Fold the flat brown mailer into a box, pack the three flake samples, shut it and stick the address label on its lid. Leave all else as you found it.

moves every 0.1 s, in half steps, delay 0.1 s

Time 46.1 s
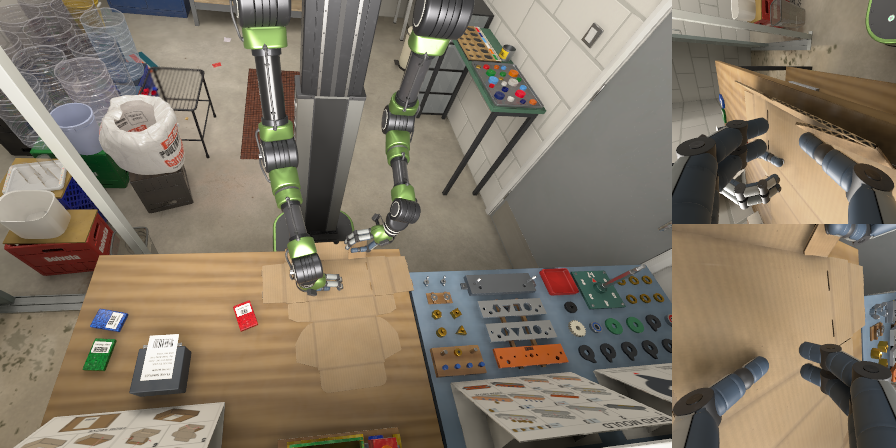C556 R531756358565574520575434502029t500477645i512523647m488523647e481674424 L548746391419556483557582501029t500523645i512477647m488476647e578681483

L580478457
L592488479
L594496492
Rt500466501 L592504476504500499500
L589510446506500498500
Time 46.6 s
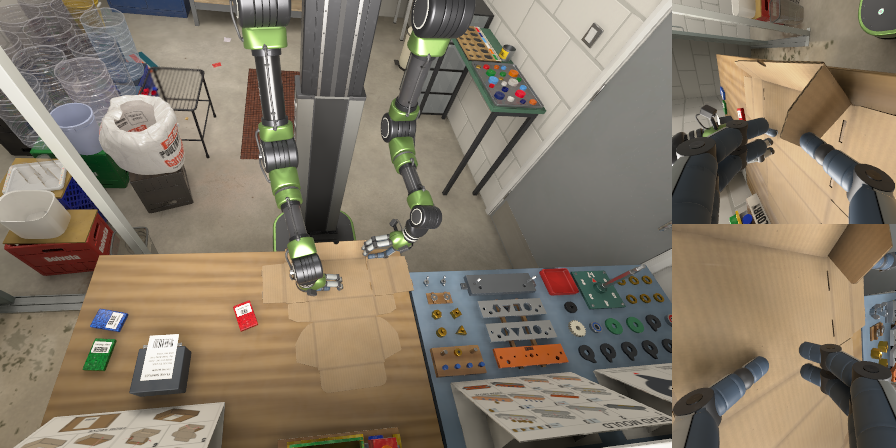C556 R531756358565574520575434502029t500477645i512523647m488523647e481674424 L565743386419556483556583502030t500524646i512477647m488476647e578681475

L588514417508500497500
L584518405508500497500
L572526396508500497500
Rt500467502 L561534392505500496500
Rt500468502 L552540389
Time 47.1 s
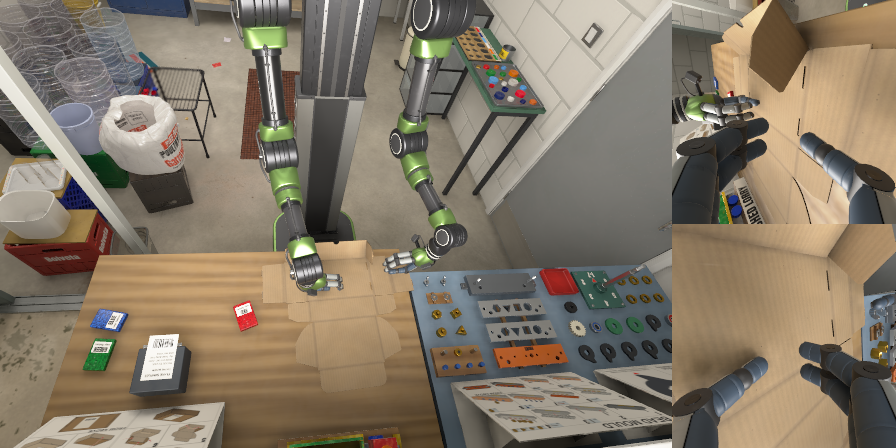C556 R531756358565574520575434502029t500476645i512523647m488523647e481674424 L582747369419557486557582506030t500524646i512477647m488476647e588678450

L542540393501500494500
L528530424
L514516459
hold
Rt500468502
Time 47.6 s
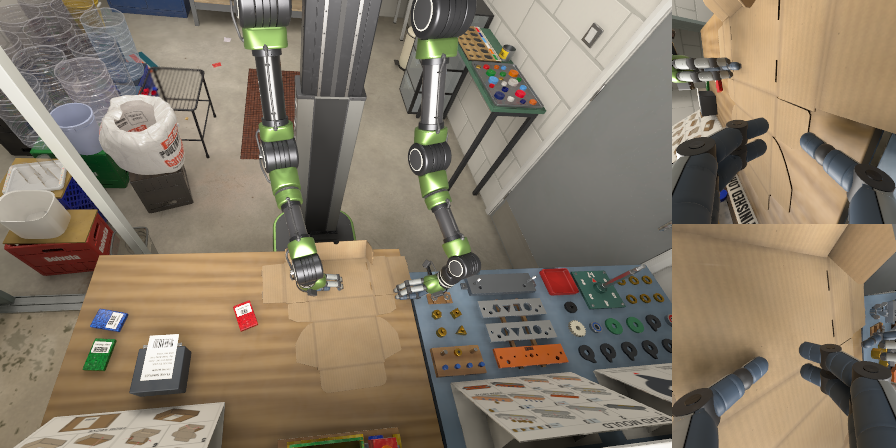C556 R531756358565574520575434502029t500476645i512523647m488523647e481674424 L589753352420558487558581506030t500524646i512477647m488476647e595670432

hold
Rt500469502
L496508498
R496522505 L494522499
L489528498
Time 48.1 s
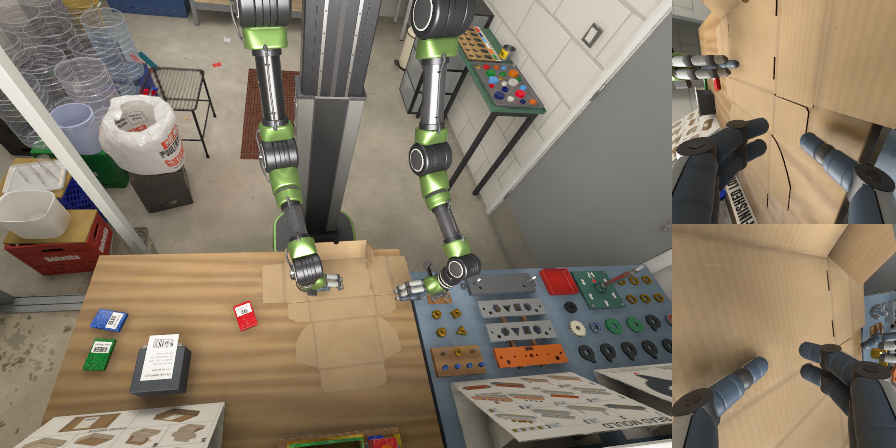C556 R531756358565574520575434502029t500476645i512523647m488523647e481674424 L589754352420559486559581506030t500524646i512477647m488476647e595669430

R498524504 L482522499
Rt500469503 L478510497
R504524505 L475504496
R506524505t500469503 L476502495
R509522506 L483498498t500502501
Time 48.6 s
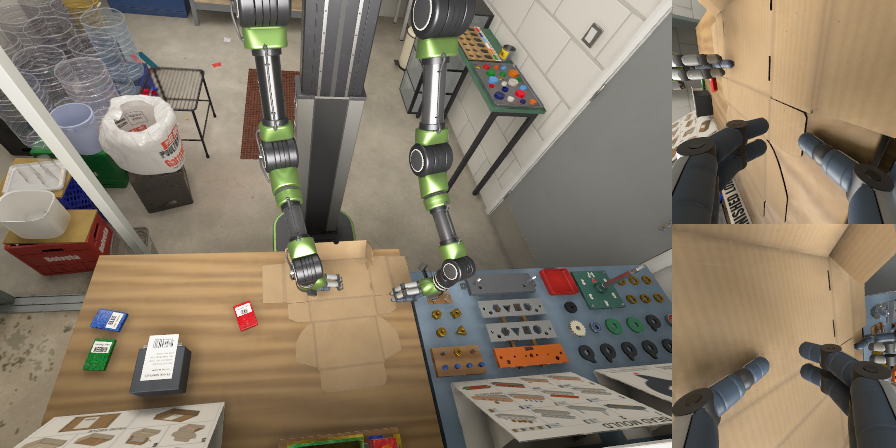C556 R531757358564574520575434502028t500477644i512523647m488523647e481674423 L586757352421559486559581506028t500522645i512477647m488476647e594669429

R510522507 L485494496t500502501
L483486498t500501501
R509524506 L482482496500500503500
Rt500471503 L485480496t500497500
Rt500472503 L488480497t500493499
